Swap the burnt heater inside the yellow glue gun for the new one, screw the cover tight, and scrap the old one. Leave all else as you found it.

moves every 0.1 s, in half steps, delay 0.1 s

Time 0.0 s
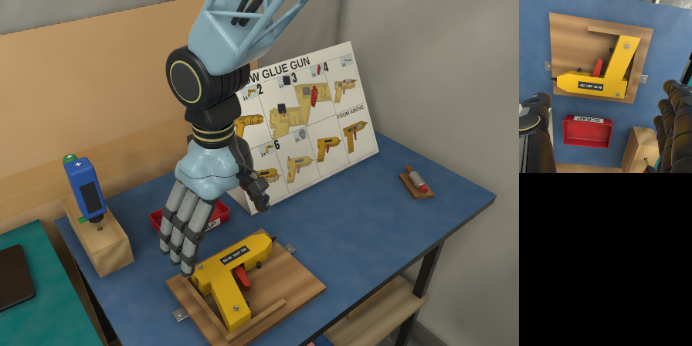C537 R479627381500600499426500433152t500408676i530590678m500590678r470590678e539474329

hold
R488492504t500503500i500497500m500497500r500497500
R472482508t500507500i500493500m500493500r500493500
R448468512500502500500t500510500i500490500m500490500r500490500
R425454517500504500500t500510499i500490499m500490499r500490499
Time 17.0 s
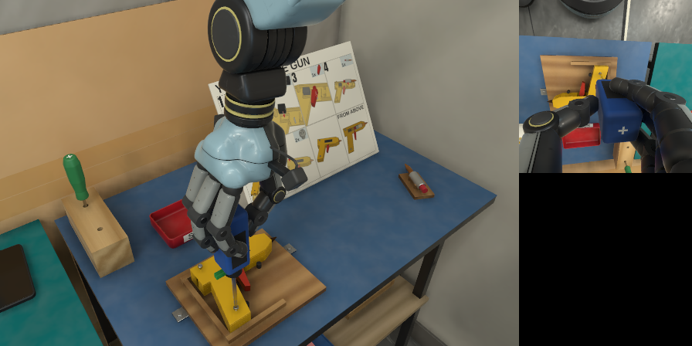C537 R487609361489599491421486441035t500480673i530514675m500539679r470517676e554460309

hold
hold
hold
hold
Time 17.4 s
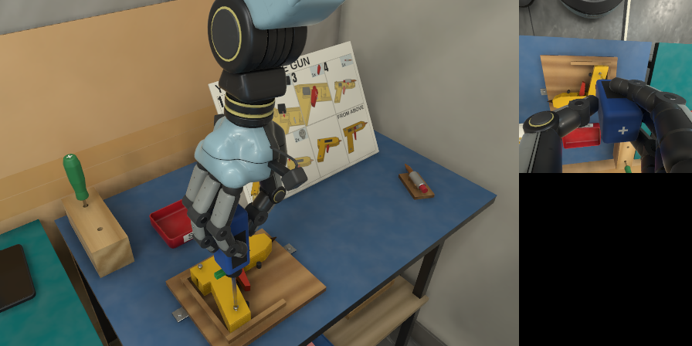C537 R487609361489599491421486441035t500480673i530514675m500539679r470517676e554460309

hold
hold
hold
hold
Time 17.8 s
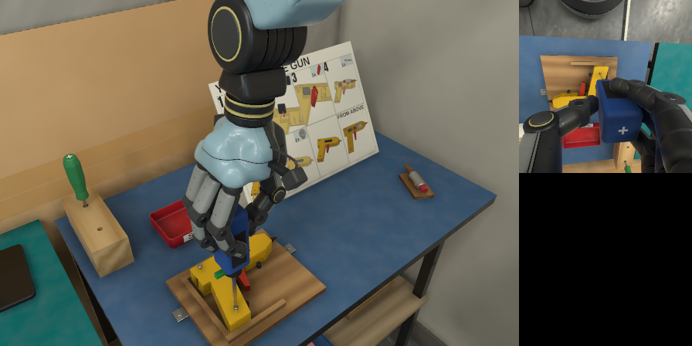C537 R487609361489599491421486441035t500480673i530514675m500539679r470517676e554460309

hold
hold
hold
hold
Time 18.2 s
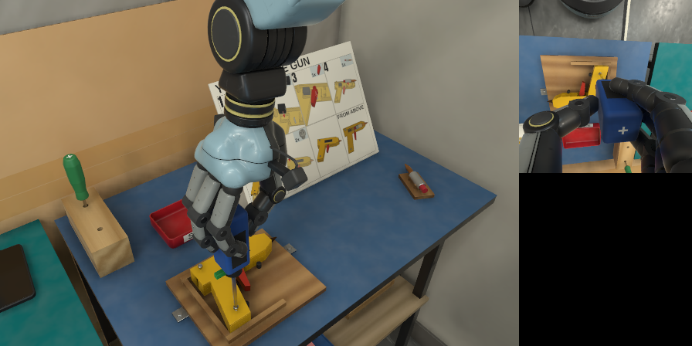C537 R487609361489599491421486441035t500480673i530514675m500539679r470517676e554460309

hold
hold
hold
hold
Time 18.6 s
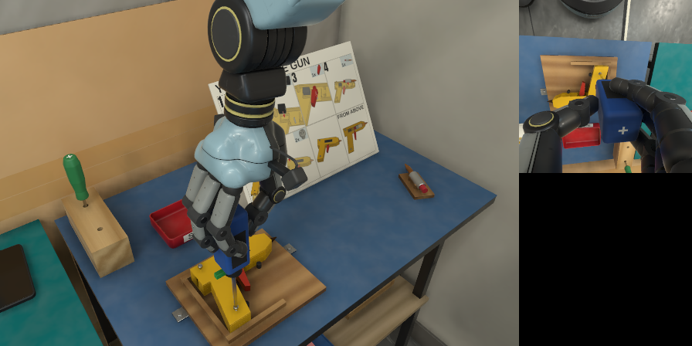C537 R487609361489599491421486441035t500480673i530514675m500539679r470517676e554460309

hold
hold
hold
hold
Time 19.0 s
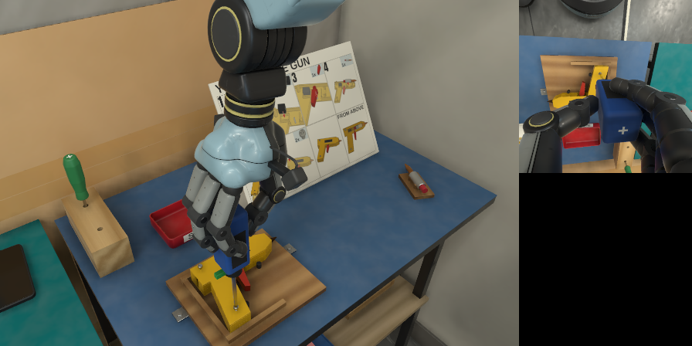C537 R487609361489599491421486441035t500480673i530514675m500539679r470517676e554460309

hold
hold
hold
hold
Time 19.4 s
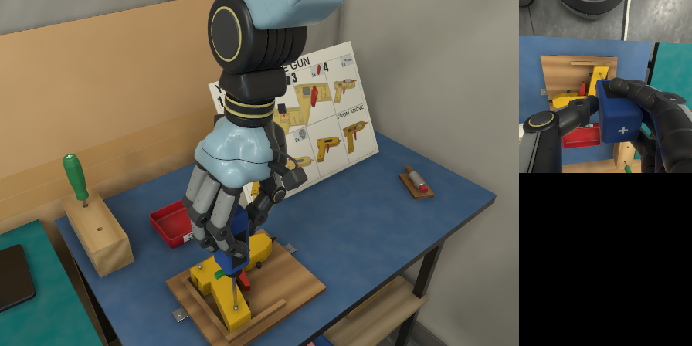C537 R487609361489599491421486441035t500480673i530514675m500539679r470517676e554460309

hold
hold
hold
hold
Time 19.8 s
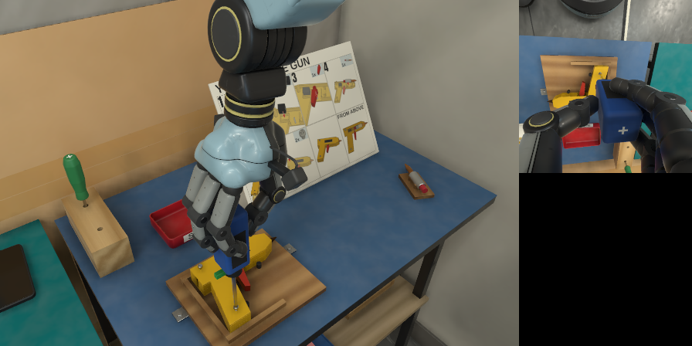C537 R487609361489599491421486441035t500480673i530514675m500539679r470517676e554460309

hold
hold
hold
hold
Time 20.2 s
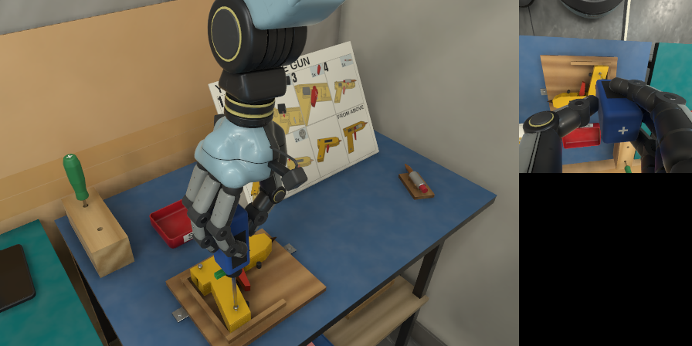C537 R487609361489599491421486441035t500480673i530514675m500539679r470517676e554460309

hold
R501522497
hold
hold
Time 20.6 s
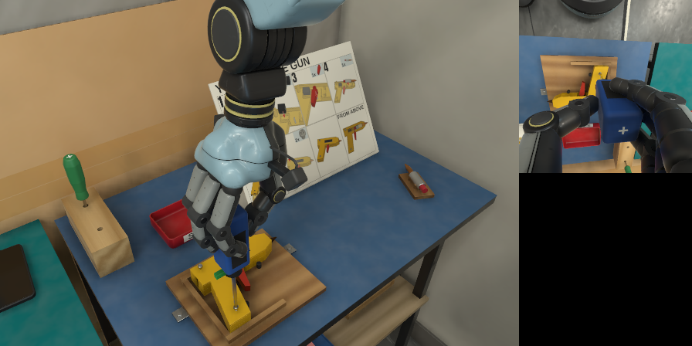C537 R487609361489599491421486441035t500480673i530514675m500539679r470517676e554460309

R502512499
R502502499
R499496498
R499486498
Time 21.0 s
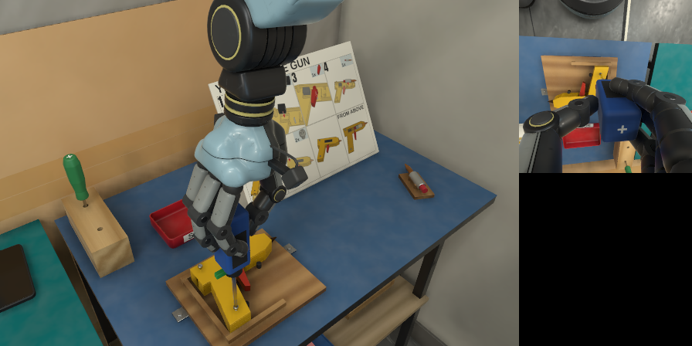C537 R487608361489599491421486441035t500479673i530514675m500538679r470517676e554460309

R496470502
R489456508
R460458524
R433466540
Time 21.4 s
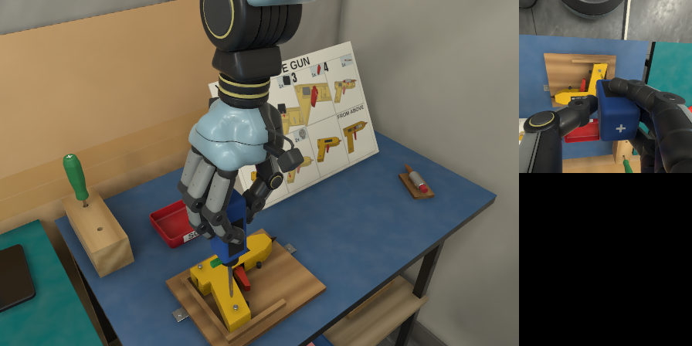C537 R485601362490599491421487441036t500479674i530513675m500538679r470516676e554458305

R416478552
R413488553
R411492554499500503500t500517493i500501500r500497499
R411492554
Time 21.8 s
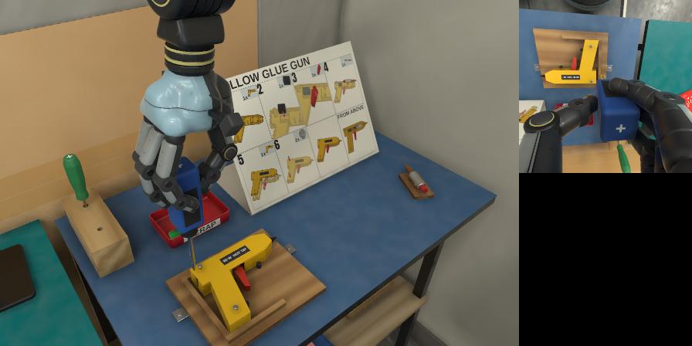C537 R467597373490599491421487441036t500479674i530513675m500538679r470516676e548463315

R412490556502500504500
R411490554
R411490554t500517493i500499500m500475495
R411490554
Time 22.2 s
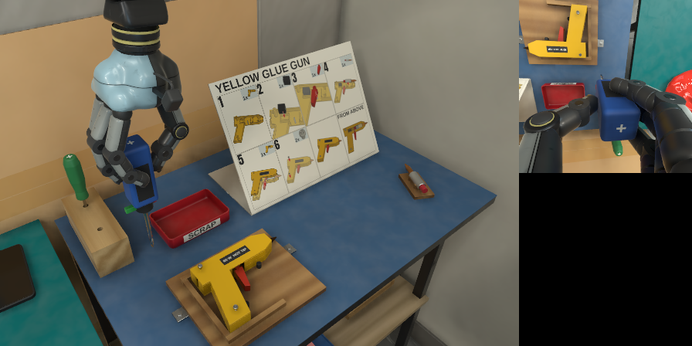C537 R448595385489599491421486441036t500479674i530514675m500538679r470516676e537472326

R411490554502500504500
R413492553
R415500553
R422510549
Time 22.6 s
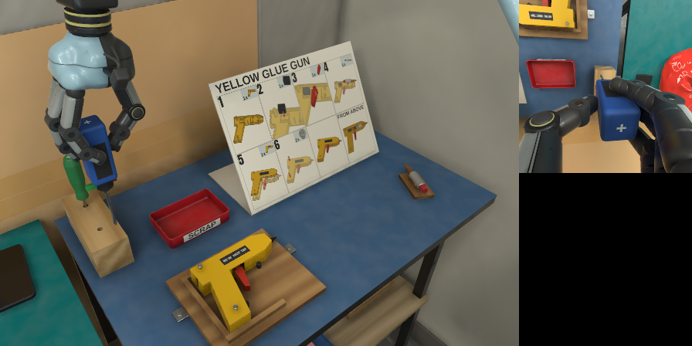C537 R429594397489599491421485440035t500479674i530514675m500538680r470516676e525484336

R445524534
R473532517502500504500
R493522504
R500506500
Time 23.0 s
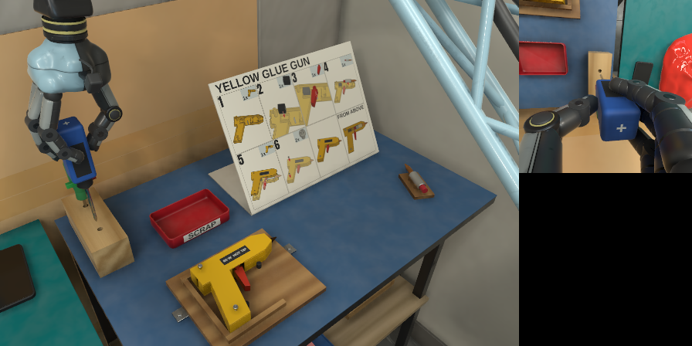C537 R419600404488599491421485440035t500479674i530514675m500538680r470516676e515496342

hold
hold
R504510495499500498500
R505522493498500496500
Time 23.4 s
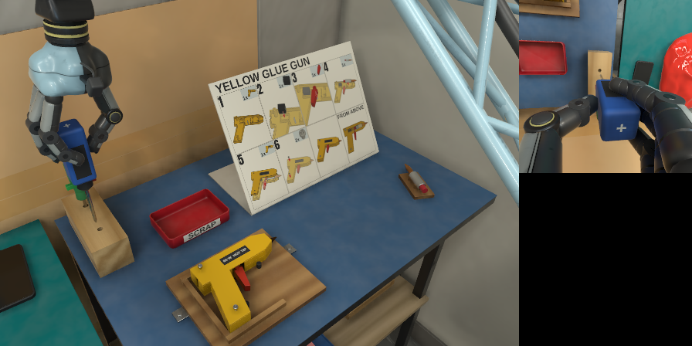C537 R419600403487599491421485440035t500479674i530514675m500538680r470516676e515496343

R503530494
R501534497
R500544500
R500552500
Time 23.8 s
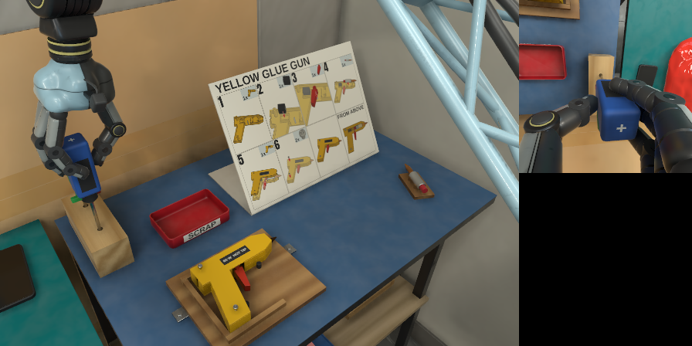C537 R420607402489599491421486440035t500479674i530514675m500538680r470516676e514498344

R500552500
R500546500500500500500t500514495m500482497r500498500
R500528500t500505498m500493499r500499500
Rt500499500i500501500m500500501r500500499
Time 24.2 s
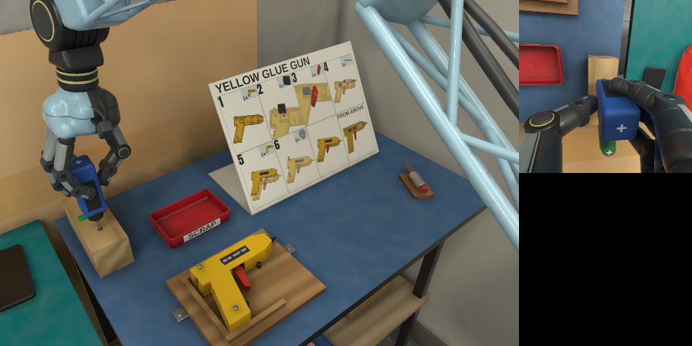C537 R419619402490599490421486440036t500479674i530514675m500538680r470517677e512503346

Rm500501500r500501500
Rt500499500i500502500
Rt500499500m500500499r500502500
Rt500497500i500504500m500502499r500504500
Rt500490501i500513501m500505499r500512500
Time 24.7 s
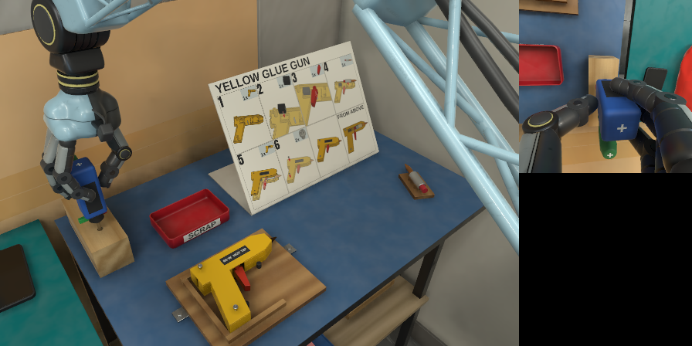C537 R420619403489599490421486440040t500477674i530515675m500541680r470518677e512503346

Rt500487501i500522502m500507498r500516501
Rt500485501i500526502m500509498r500521501
Rt500486501i500526501m500510498r500525501
Rt500486501i500528500m500511499r500528500
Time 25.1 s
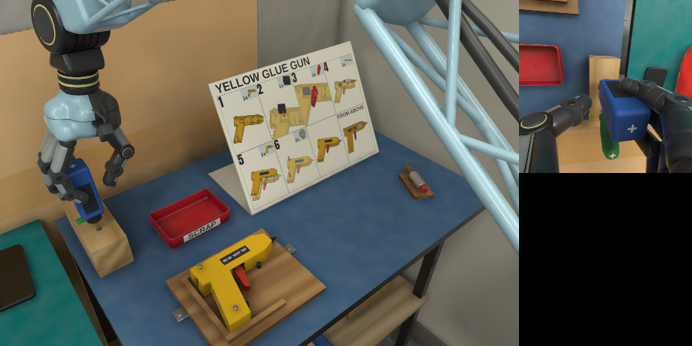C537 R420619403490599490421486440061t500466675i530532677m500551678r470530677e512503346

Rt500488501i500525499m500510499r500527499
Rt500492500i500516499m500505500r500517499
Ri500496501m500498501r500497501
Ri500488502m500494501r500489502
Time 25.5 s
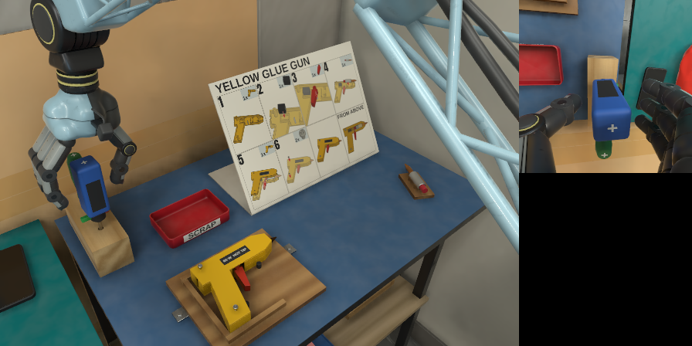C537 R419618402489599490421486440087t500452676i530561677m500563677r470561677e512503346

Ri500488501m500493500r500488501
Rm500495500
Ri500497500m500496500
Rm500497500
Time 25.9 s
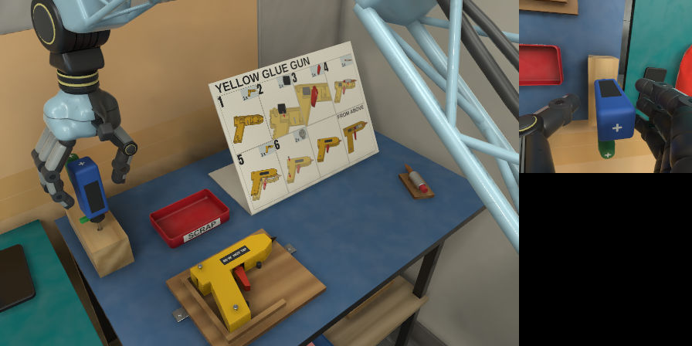C537 R420619402489599490421486440082t500450676i530549678m500556678r470549678e512503346

Rm500497500
R500496500m500497500
R500478500m500497500
R502452499m500497500
R502422499m500497500
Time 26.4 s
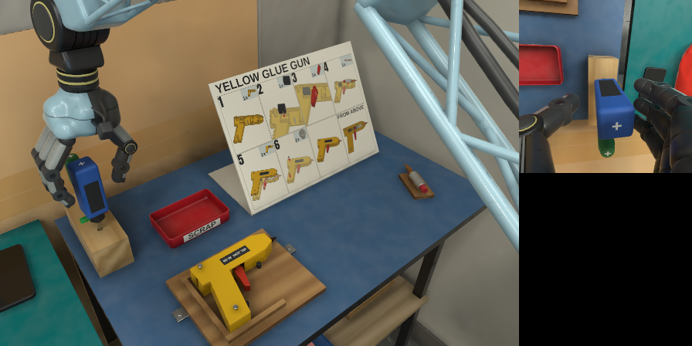C537 R420617402489599490421486440078t500450676i530548678m500552678r470548678e512502346

R504404500500502500500t500502500i500498500m500498500r500498500
R529414496499512498500t500505500i500495500m500496500r500495500
R559436491499524498500m500495500
R576464489501532497500t500504500i500495500m500495500r500495500
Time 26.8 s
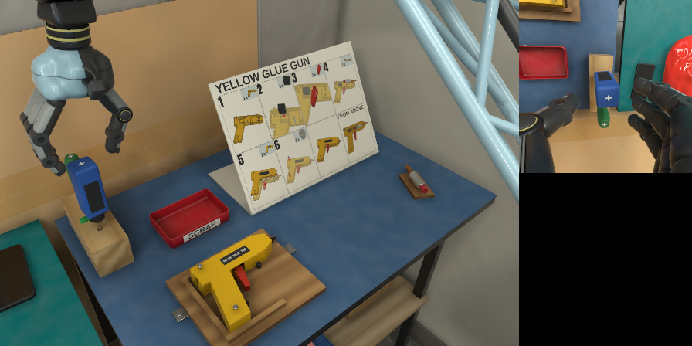C537 R422599402489599491419486443074t500451676i530547678m500549678r470547678e517494341

R578486488501536497500m500495500
R576500489501538497500t500504500m500499500
R578500490501538497500t500501500m500499500
R580498489498538496500m500498500
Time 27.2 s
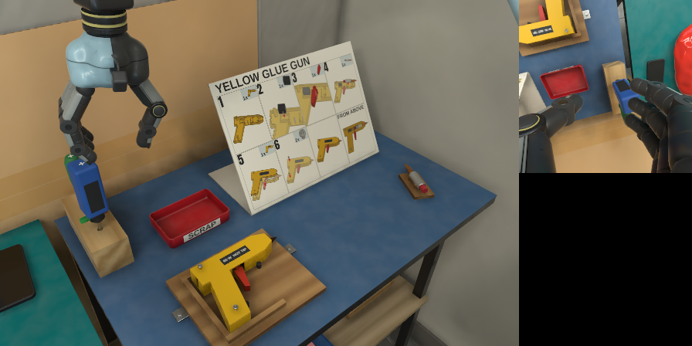C537 R438595400489599495407488466065t500455676i530542678m500544678r470542678e526481333

R578500488498538496500
R576504489500538496500
R578510488500536496500
R573520488500536496500
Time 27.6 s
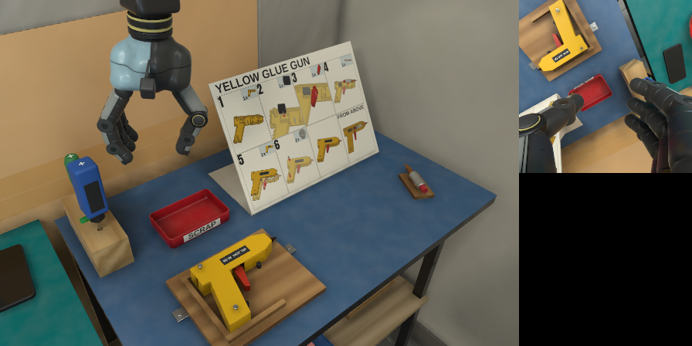C537 R455595397489599498401489495063t500456676i530542678m500542678r470542678e534472324

R568532491501538497500
R561546490501538497500
R554554491498538496500
R546562493498538496500
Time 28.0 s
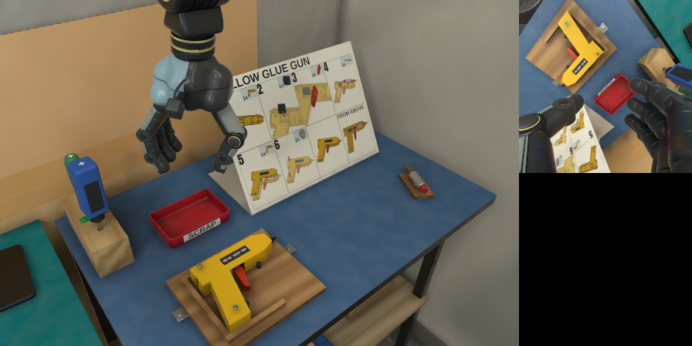C537 R470602395491600501403491523063t500456676i530542678m500542678r470542678e537468319

R540566494498536496500
R536568495500536496500
R529570496500538496500
R527574495499538498500
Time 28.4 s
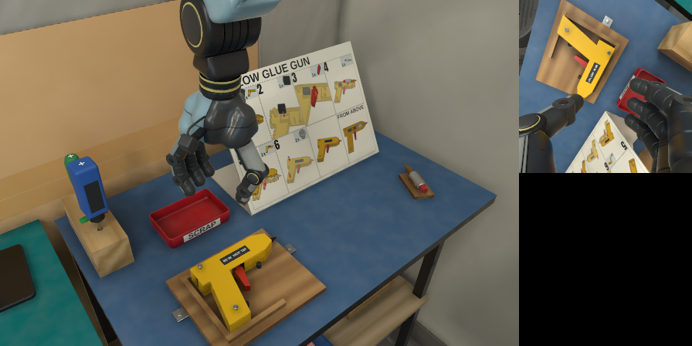C537 R479616394494600502413494549063t500456676i530542678m500542678r470542678e534470321

R527574495499538498500
R528578497499536498500
R523580497499532498500
R516572496499522498500
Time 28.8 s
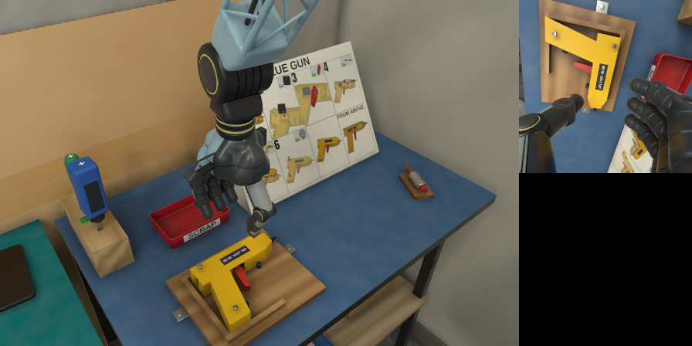C537 R485632393497600502430496572063t500456676i530542678m500542678r470542678e528476327

R511554499499512498500
R504530500
hold
hold
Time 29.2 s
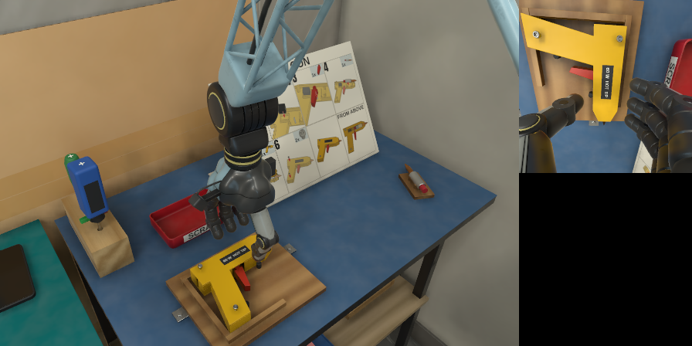C537 R488644392498600501439498579063t500456676i530542678m500542678r470542678e524482332

hold
R497516499503500501500
R497532499
R497538499
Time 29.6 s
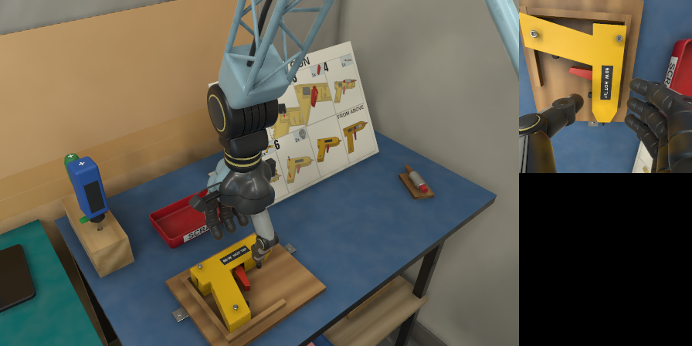C537 R488645392498600502439497579063t500456676i530542678m500542678r470542678e523482332

R500534500
R500520500
hold
hold
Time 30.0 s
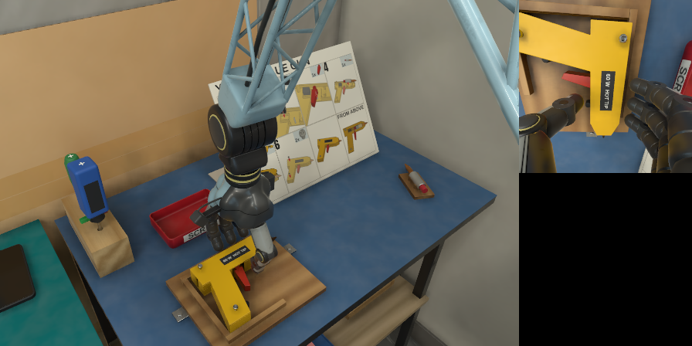C537 R487652392498600503439497579063t500456676i530542678m500542678r470542678e521486336

Rt500502500i500498500m500498500r500498500
Rt500505500i500495500m500495500r500495500
Rt500509500i500491500m500492500r500492500
Rt500511500i500489500m500489500r500489500
Rt500503500i500498500m500498500r500498500
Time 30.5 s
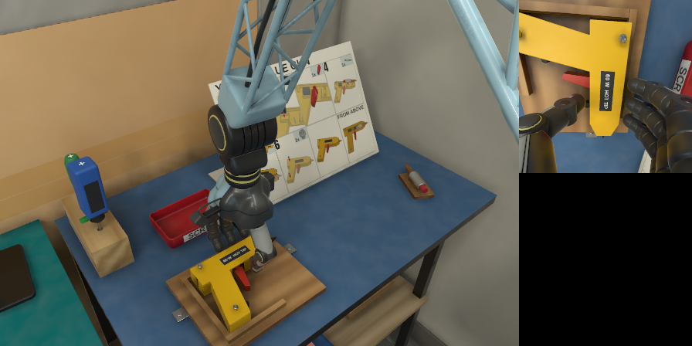C537 R487652392498600503439497579055t500460676i530538678m500538678r470538678e521486336

Rt500508498i500496499m500496499r500496499
Rt500501500i500499500m500498500r500498500
Rt500503500i500498500m500498500r500498500
Rt500509498i500495499m500496499r500496499
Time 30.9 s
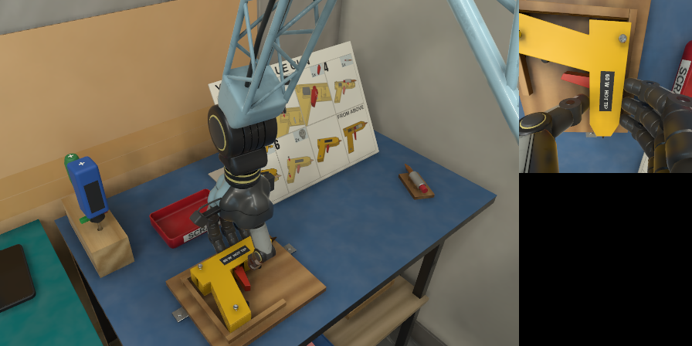C537 R487652392498600503439497579043t500466676i530533678m500533678r470533678e521486336

Rt500515496i500492498m500493498r500493498
Rt500515495
Rt500515496i500491498m500492499r500492499
Rt500514496
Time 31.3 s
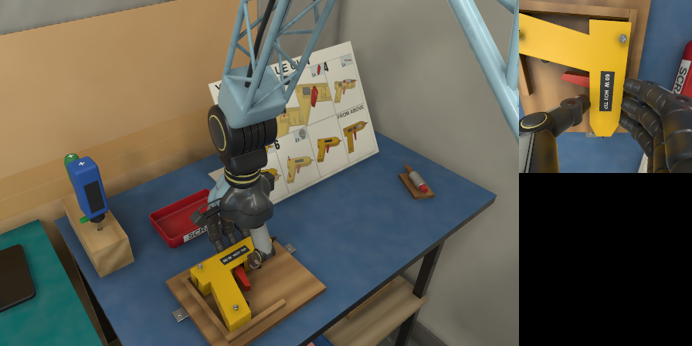C537 R487652392498600503439497579041t500467675i530532678m500532678r470532678e521486336

Ri500492498
Rt500513496
Rt500512497m500493498r500493498
hold
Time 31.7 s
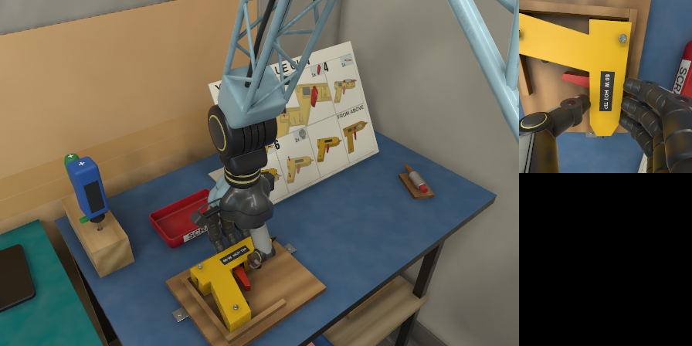C537 R487652392498600503439496579041t500467675i530532678m500532678r470532678e521486336

R500492500t500511497i500493498r500494498
R500484500i500493499m500494499
R501486497
hold
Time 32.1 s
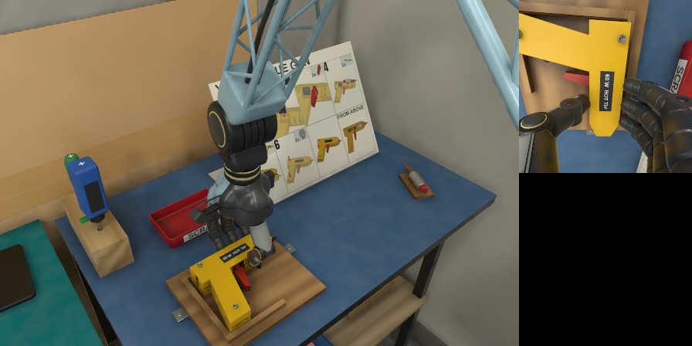C537 R487650392498600503439496579041t500467676i530531678m500531678r470531678e521485335

R500500500
hold
hold
R501480502
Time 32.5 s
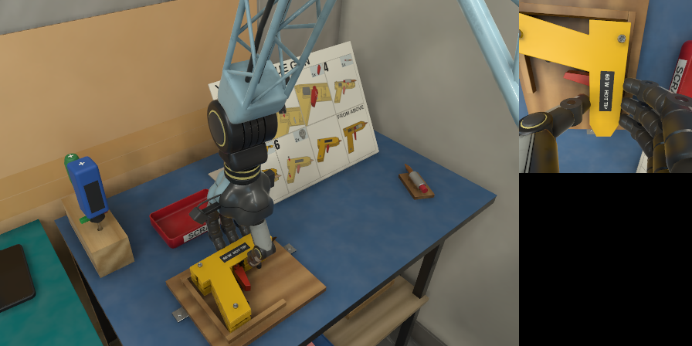C537 R487650392498600503439496579041t500467676i530531678m500532678r470531678e521485334

R508464507
R532458526
R555468548
R571482564
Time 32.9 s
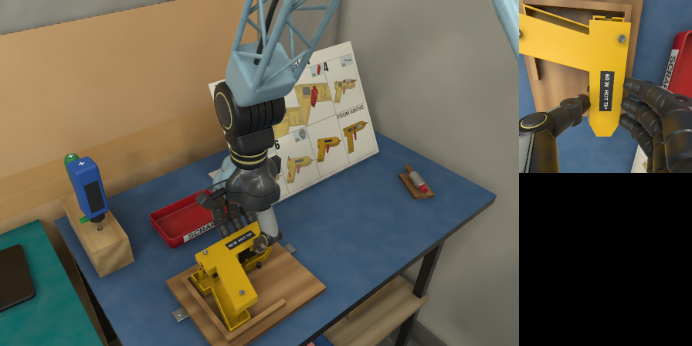C537 R492643396498600503439496579041t500467676i530531678m500531678r470531678e525482333

R577494568501500502500
R579500567
R580500568
R578500569
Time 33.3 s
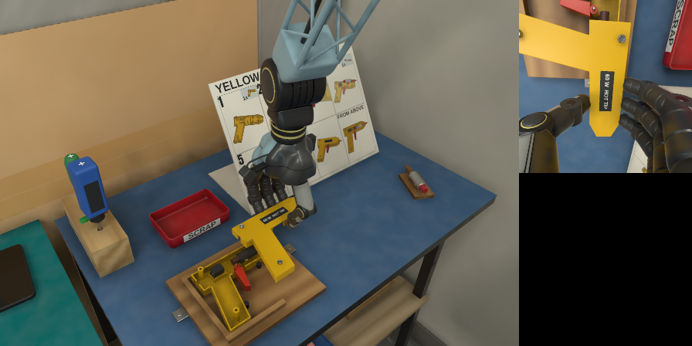C537 R508642410497600503439496579041t500467676i530531678m500531678r470531678e536483339

R578502569
R580504568
R579508567
R575520564501502502500
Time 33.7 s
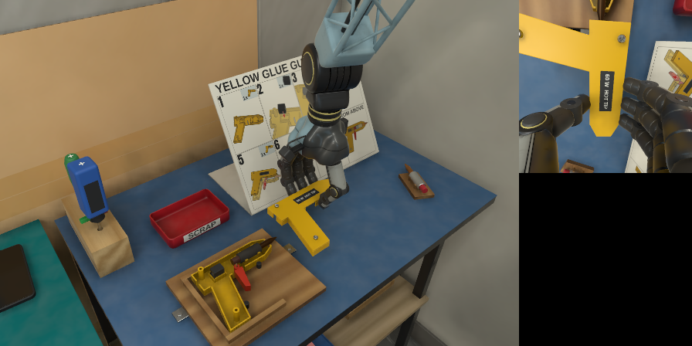C537 R525643425497600503439496579041t500467676i530531678m500531678r470531678e546487347

R565532558
R543540538
R521540518
R505524504
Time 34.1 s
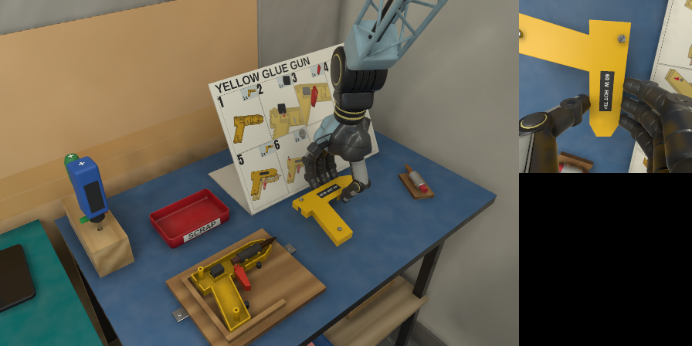C537 R537650435496600503440495580041t500467676i530531678m500531678r470531678e554495355

hold
hold
hold
R500500500
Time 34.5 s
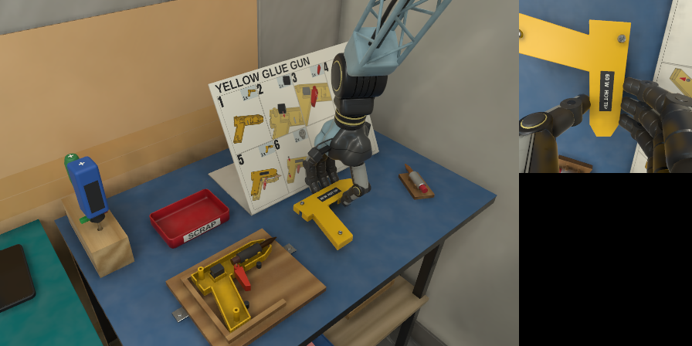C537 R537652435496600503440495580041t500467676i530531678m500531678r470531678e554497357

R500508500
R501524502500498500500
R503534501
R502532499
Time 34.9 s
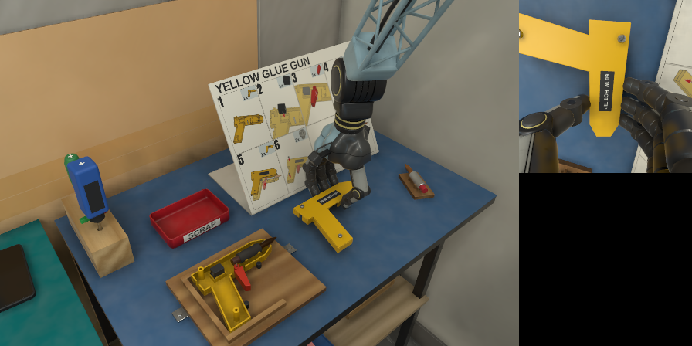C537 R537655436496600503439495579041t500467676i530531678m500531678r470531678e554498358

R500520500
hold
hold
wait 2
R500502500498500501500t500506499i500496499m500497499r500497500
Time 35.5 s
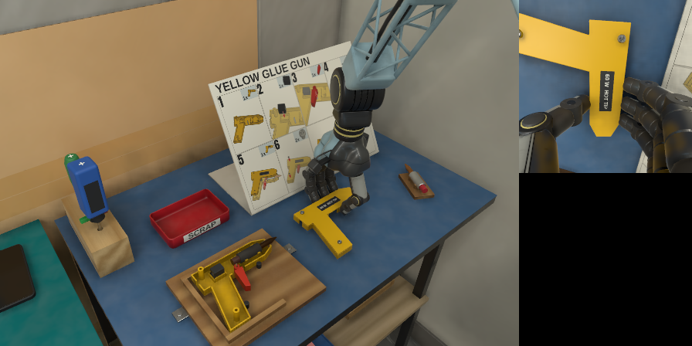C537 R537659436496600503439495579041t500467675i530531678m500531678r470531678e554501360

Rt500499500i500499500m500499500r500499500
Ri500501500m500501500r500501500
Rt500499500
Rt500499500i500501500m500501500r500501500
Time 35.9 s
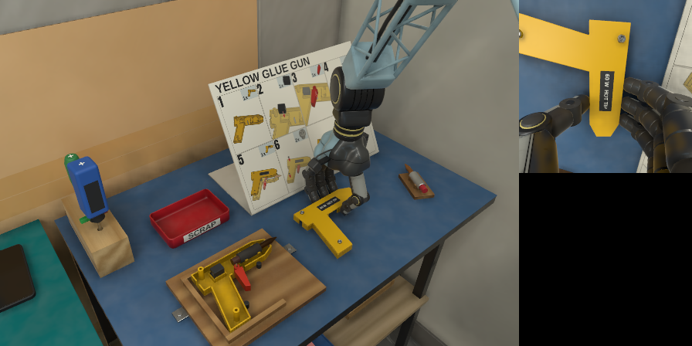C537 R537659436496600502439496579044t500466675i530533679m500533678r470533678e554501360

Rt500498500i500501500m500501500r500501500
Rt500494500i500505500m500505500r500505500
Rt500489501i500509500m500509500r500510500
Rt500486501i500509500m500509500
Rt500486501r500505500
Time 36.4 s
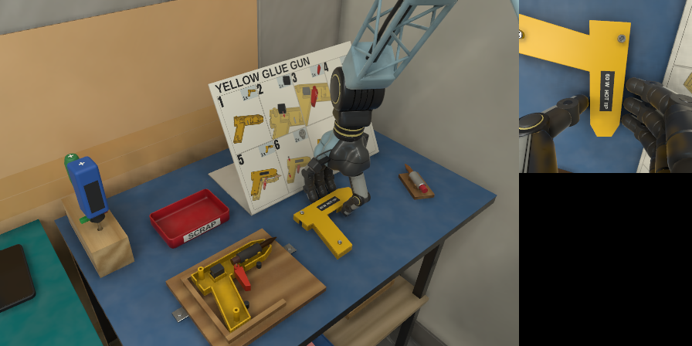C537 R537659436496600502439496579055t500461675i530539679m500539678r470540678e554501360

Rt500488500
Rt500491500m500501500
hold
Rt500496500
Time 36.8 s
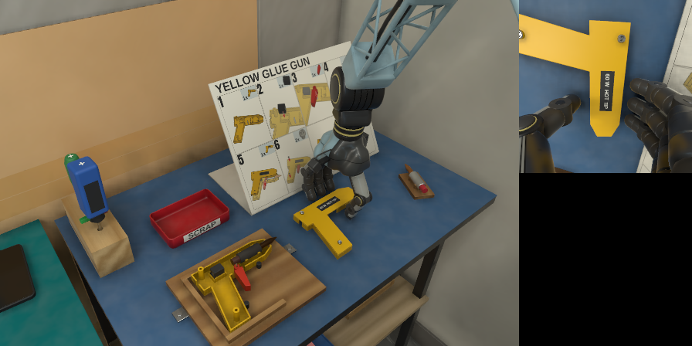C537 R537659436496600502439496579069t500451675i530543679m500543678r470542678e554501360

R500492500t500498500
R500476500t500499501
R500456500t500504501
R502446499t500506500
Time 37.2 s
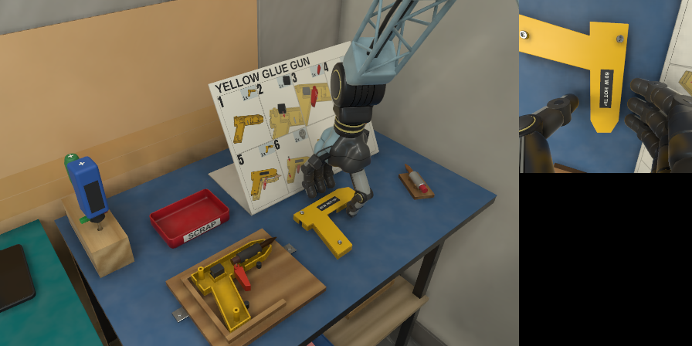C537 R537655436496600503439495579071t500449676i530543679m500543678r470542678e554500359

R499442498
R494438494498500496500
R489440492496500493500
R489448492494500494500
